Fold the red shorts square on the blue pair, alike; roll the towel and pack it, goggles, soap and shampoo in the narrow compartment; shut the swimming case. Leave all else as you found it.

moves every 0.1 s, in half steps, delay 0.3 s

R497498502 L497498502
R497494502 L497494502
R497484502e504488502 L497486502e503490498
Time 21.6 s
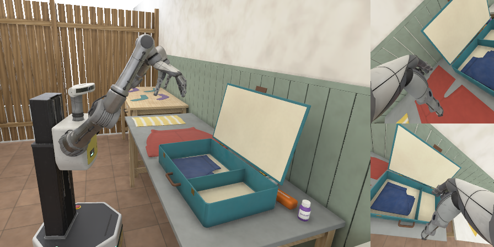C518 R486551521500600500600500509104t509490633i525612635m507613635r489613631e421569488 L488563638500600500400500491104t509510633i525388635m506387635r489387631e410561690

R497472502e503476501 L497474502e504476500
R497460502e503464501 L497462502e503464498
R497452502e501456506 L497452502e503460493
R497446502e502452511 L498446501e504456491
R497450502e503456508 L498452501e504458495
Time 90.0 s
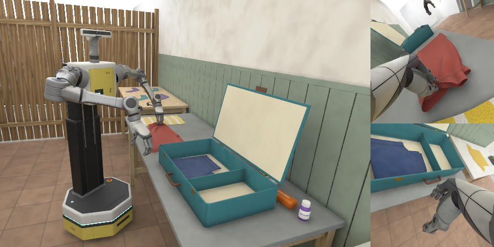C518 R450626534477597512584526452079t511503634i525599635m507598635r489600632e352555533 L452660744505599486467515593000t517460634i526447635m506448635r489449632e393568825

L497502495t507454474
L500504493t507454474
L501506490503498501500t507454474
L499508487t507454474
L498508485504498502500t507454474
L499508487506498501500t507454474
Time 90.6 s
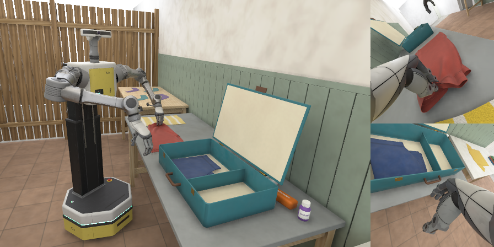C518 R450626534477597512584526452079t511503634i525599635m507598635r489600632e352555533 L452662742504599488465513593000t517460634i526447635m506448635r489449632e396567825

L500506488504498500500t507454474
L499504491503498501500t507454474
L498504497t507454474
Lt507454474
L497500499t507454474
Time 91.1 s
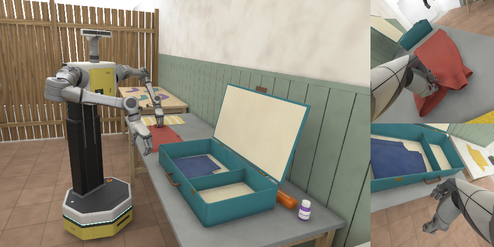C518 R450626534477597512584526452079t511503634i525599635m507598635r489600632e352555533 L452664739503600492463509593000t517461634i526447635m506448635r489449632e404565823

Lt507454474
Lt507454474
Lt507454474
Lt507454474
Lt506455475m499513493
Lt504467485i495515493m500503497r499492502
Lt498501499i500485502m501478502r499472503
Lt494532501i502459502m500459502r500461501
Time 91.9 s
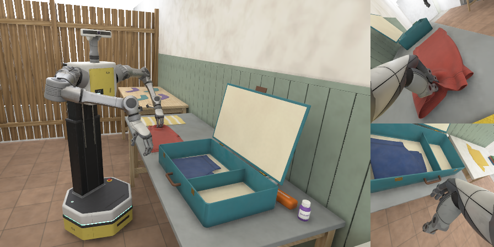C518 R450626534477597512584526452079t511503634i525599635m507598635r489600632e352555533 L452665739503600492463509593000t517461635i526447635m506448635r489449632e405565823

L497496499500498500500t493541500i499460500m500458500r500464498
Lt494535498i498474498
L497496502503500501500t498514497i497487497r500489498
Lt500503499
L498496501m500499500
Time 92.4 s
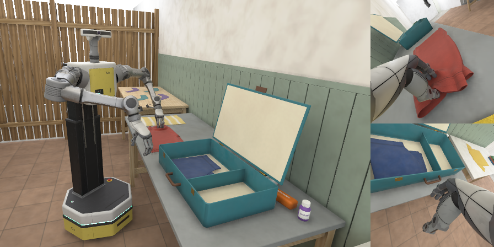C518 R450626534477597512584526452079t511503634i525599635m507598635r489600632e352555533 L452664739503600492462509592067t512491635i527409637m507406636r488407633e405564823

L498496501500498500500i500499500
L497496502
L497496502503500501500
L497496502
hold
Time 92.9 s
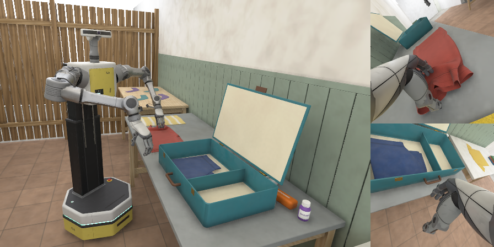C518 R450626534477597512584526452079t511503634i525599635m507598635r489600632e352555533 L452664739503600493462507592082t511498634i525401635m507401635r488400632e406562823

L497498502
L497498502500498500500
L497498502
L497498502503500501500
L498498504503500501500
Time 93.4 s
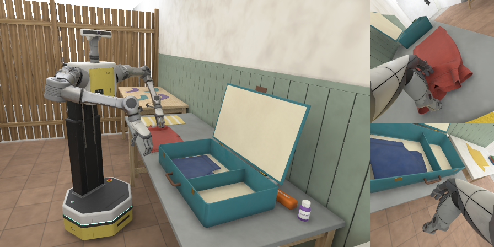C518 R450626534477597512584526452079t511503634i525599635m507598635r489600632e352555533 L452664740502600494461506592081t511498634i525401635m507401635r488400632e407561822

L498498504
L495498503500498500500
L495498503
L495498503
L497498502500498500500
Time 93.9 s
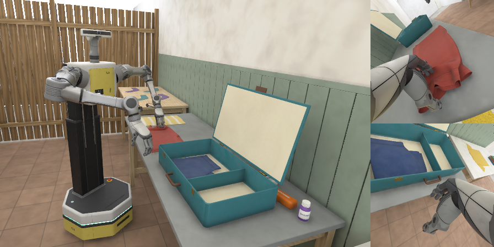C518 R450626534477597512584526452079t511503634i525599635m507598635r489600632e352555533 L451664740502600495461505592081t511498634i525401635m507401635r488400632e408559822

L497498502
L497498502
L497498502
L497498502502500499500
hold
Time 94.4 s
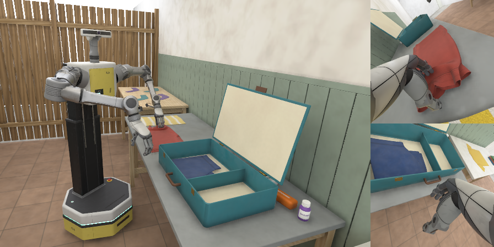C518 R450626534477597512584526452079t511503634i525599635m507598635r489600632e352555533 L451664741502600495460505591081t511498634i525401635m507401635r488400631e407559823

hold
L497494499t500501500i500498500m500498500r500498500
L498490497t499505500i500494500m500494500r500494500
L498488497501500502500t499508500i500491500m500491500r500491500
L499488494t499508500i500491500m500491500r500491500
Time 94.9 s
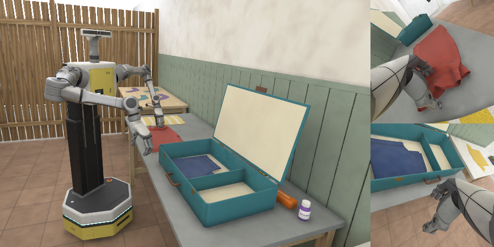C518 R450626534477597512584526452079t511503634i525599635m507598635r489600632e352555533 L451663741502600496460504591082t511498634i525401635m507401635r488400632e408558822

L500490493t499505500
L500494493
L499500491
L499504491
L500506493
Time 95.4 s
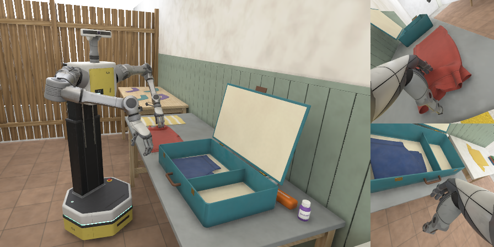C518 R450626534477597512584526452079t511503634i525599635m507598635r489600632e352555533 L451661740501600497460504591103t509508633i525389635m507389635r488389632e411555821

L500506496
L499502498
hold
hold
L497504499
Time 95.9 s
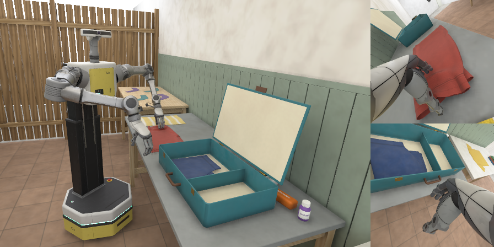C518 R450626534477597512584526452079t511503634i525599635m507598635r489600632e352555533 L451663738501600497459504591103t509508634i525389635m507389635r488389632e413556820

L497508499
L498510501
L498510501
L497510499
L497510499
L498510501
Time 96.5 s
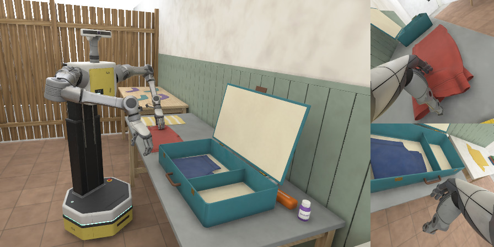C518 R450626534477597512584526452079t511503634i525599635m507598635r489600632e351555533 L452665738501600496459504591103t509508634i525389635m507389635r488389632e413559820

L497510502
hold
hold
hold
L498502504t500498500i500502500m500503501r500501500
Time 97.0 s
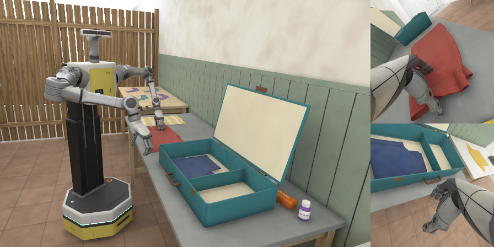C518 R450626534478597512584526452079t511503634i525599635m507598635r489600632e352555533 L451668738502600496460504591103t509508634i525389635m507389635r488389632e413562820

L495502508500500500500t501495500i500505500m500506500r500504500
L494502509t501495500i500506500
L494502509t501495500i500506500m500506500r500504500
L495502508t501494500i500506500m500506500r500504500
L494502509t501493501i500506501m500507501r500504500
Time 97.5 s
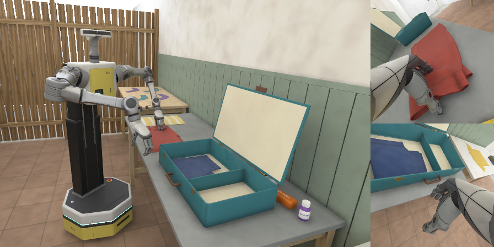C518 R450626534477597513584526452079t511503634i525599635m507598635r489600632e352555533 L451668738502600496460505591097t509505633i525393635m507392635r488392632e411562821

L494502509t501493501i500506501r500504500
L494502509t501493501i500506501m500506501r500504500
L496504505i500504500r500504500
L497504499t501495500m500505500r500504500
L500504496497500499500i500503500m500505500r500504500
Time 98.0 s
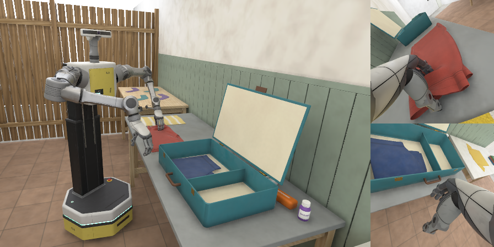C518 R450626534477597513584526452079t511503634i525599635m507598635r489600632e352555533 L450667740502600496460505591085t510500634i525400636m507396635r488398632e409562822

L500504496t501495500i500504500m500505500r500505500
L500504496t501493500i500504500m500505500r500505500
L500504496i500504500m500505500r500505500
L501504494t501493501i500505500m500505501r500505500
L501504494t501493501i500505500m500505501r500505500
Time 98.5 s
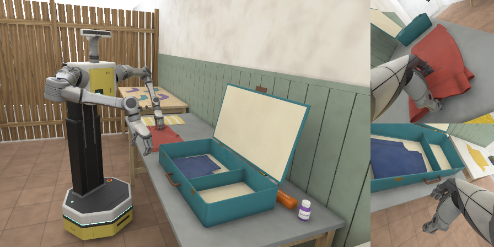C518 R450626534478597512584526452079t511503634i525599635m507598635r489600632e352555533 L451667739502600495460505591082t510500633i524403636m507401635r489404631e409563821

L500504496i500505500m500505500r500505500
L500504496497500499500t501494500i500505500m500505500r500505500
L501504494i500505500m500505500r500505500
L501504494i500505500m500505500r500505500
L500504493497500499500t501493501i500505500m500505500r500505500
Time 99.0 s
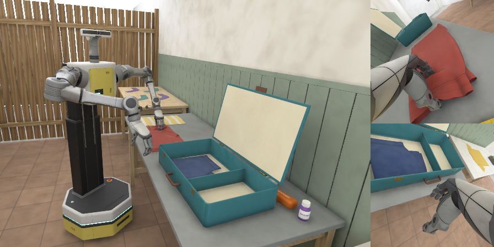C518 R450626534478597512584526452079t511503634i525599635m507598635r489600632e352555533 L451667738502600495460505591073t511497634i525409635m507406635r489412631e411563821

L500504493496500498500t501492501i500505500m500505500r500505500
Lt501492501i500505500m500505500r500505500
L501506494t501493500i500505500m500505500r500506500
L502506492496500498500i500505500m500505500r500505500
L502506492i500505500m500505500r500506500
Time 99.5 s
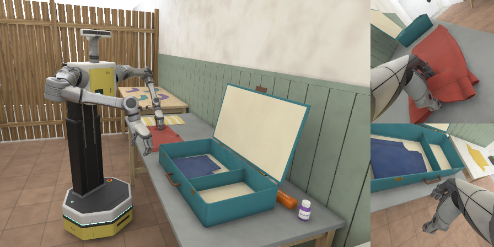C518 R450626534478597512584526452079t511503634i525599635m507598635r489600632e352555533 L452667736503600494460507591067t511498634i525416636m507414635r489420632e411564821

L501506494494500499500t501492501i500505500m500505500r500506500
L500506493i500506500m500505500r500506500
L500506493493500497500i500506500m500505500r500506500
L502506492t501492501i500506500m500505500r500506500
L501506494493498497500t501493501i500506500m500505500r500506500
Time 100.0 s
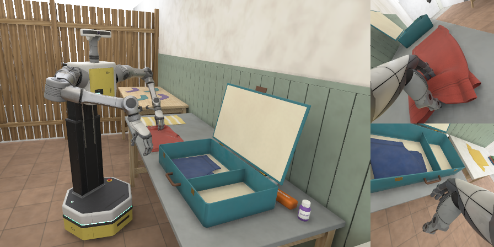C518 R450626534478597513584526452079t511503634i525599635m507598635r489600632e352555533 L453667735503600493460508591060t511498634i525422636m507420635r489428632e412565820

L502508492491500496500i500506500m500505500r500506499
L500508493491500496500i500507500m500506500r500507499
L500510493491500496500t501497501i500507500m500506500r500506500
L502510492t500498500i500507499m500506499r500505500
L502512492t500498500i500507499m500506499r500506500
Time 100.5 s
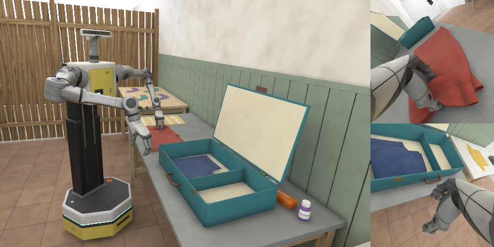C518 R450626534478597513584526452079t511503634i525599635m507598635r489600632e352555533 L453667733504599490460511591056t510502634i525431636m507427636r489437632e409568821

Lt500498501i500507500m500505500r500506499
Li500505500m500504501r500507499
L501510497t500497501i500506500m500504501
Lt500498501i500507499m500505500
Lm500506499
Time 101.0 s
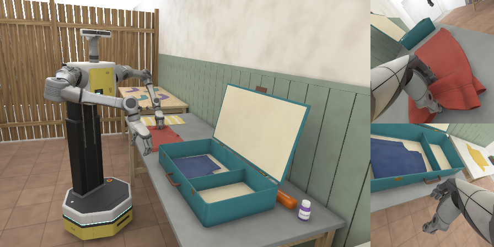C518 R450626534478597513584526452079t511503634i525599635m507598635r489600632e352555533 L454666732505599489459512591051t509506633i525442636m507437635r489445632e409569821

Lt500498501m500506500
Lt500499500m500506499
Lm500506499
Lt500488502i498505498m499504498
L498508501497500499500t501467502i495514493m499508495
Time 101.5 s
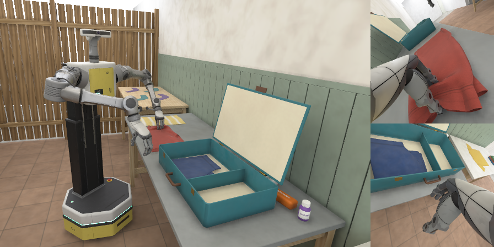C518 R450626534478597513584526452079t511503634i525599635m507598635r489600632e352555533 L454666732505599488459513591046t509507633i525447635m507443636r489448632e409569821

L500504500500500500500t503449498i493522488m499512492
Lt503449495m499511493
Lt503457489i496511493m499510496
L497504499t504457483i496511493
Lt504458483
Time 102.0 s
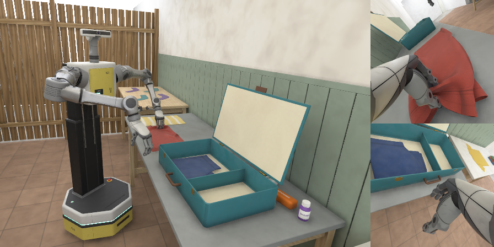C518 R450626534478597512584526452079t511503634i525599635m507598635r489600632e352555533 L454666732505599490459511591009t513482636i522460629m507453631r489449631e411567820

Lt504460485
L498506501500500500500t504461485
Lt504461485
Lt504461485i495515491
Lt504461485
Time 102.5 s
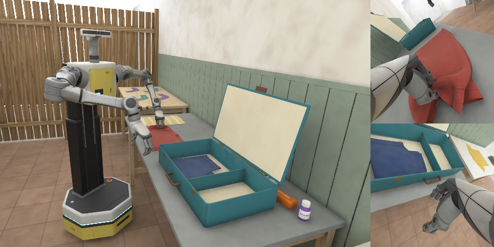C518 R450626534478597512584526452079t511503634i525599635m507598635r489600632e352555533 L454666732505599489459512591005t514477634i523457631m505453632r489449631e410568821

Lt504461485
Lt504461485
L498504501t504461485
L497500499t504461485
L497494499500500500500t504461485
L497488499503500501500t504461485
L499480498t504461485m500509495
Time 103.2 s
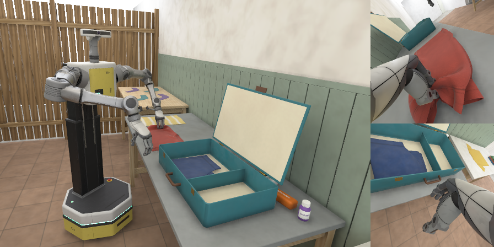C518 R450626534477597512584526452079t511503634i525599635m507598635r489600632e352555533 L454666732505599489459512591005t514477633i522458631m505453632r489449631e410568820

L500472496503500501500t504462485
L501468494504500502500t504462485
L501468494504500502500t504462485
L500470493504500502500t504462486
L501472490504500502500t504462486
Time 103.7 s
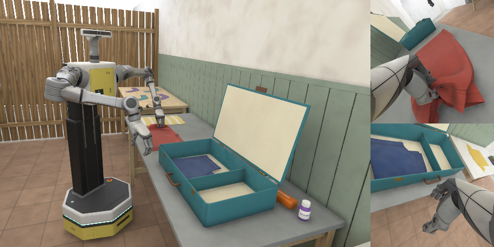C518 R450626534477597512584526452079t511503634i525599635m507598635r489600632e351555533 L455660731504600491459509591005t514476633i523456632m506453633r489449631e416559819

L504472491506500501500t504462486
L504474491t504462485
L502476492503500501500t504462485
L501482497t504462486
L500488500501500502500t504462486e518480487
